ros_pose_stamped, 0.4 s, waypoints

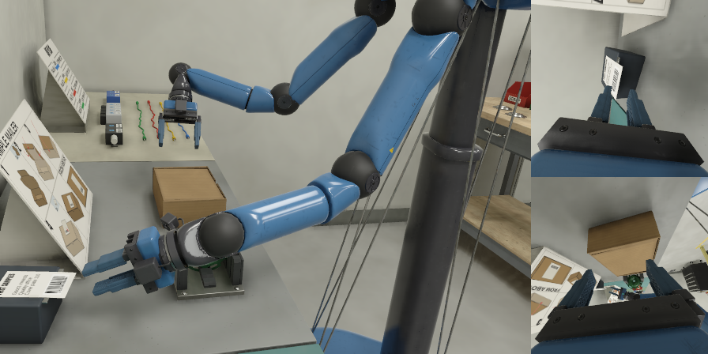R 609 -155 140, -3 67 -74, -100 -8 -4, 90. L 709 475 91, 92 0 -39, -39 -1 -92, 29. Base. Camera 543 1218 567, -13 -93 -35, -99 10 9
right_pose: {position: {x: 0.6088, y: -0.1554, z: 0.1404}, orientation: {x: -0.691, y: 0.626, z: 0.253, w: 0.258}}
right_gripper: {position: 0.0898}
left_pose: {position: {x: 0.7095, y: 0.4755, z: 0.0910}, orientation: {x: -0.592, y: 0.587, z: -0.390, w: 0.390}}
left_gripper: {position: 0.0294}
base: {forward: 0.0000, left: 0.0000, turn_left: 0.000}

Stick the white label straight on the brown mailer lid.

right_pose: {position: {x: 0.6091, y: -0.1553, z: 0.1402}, orientation: {x: -0.691, y: 0.626, z: 0.254, w: 0.257}}
left_pose: {position: {x: 0.7085, y: 0.4750, z: 0.0831}, orientation: {x: -0.590, y: 0.583, z: -0.395, w: 0.395}}
base: {forward: -0.0001, left: 0.0000, turn_left: 0.000}
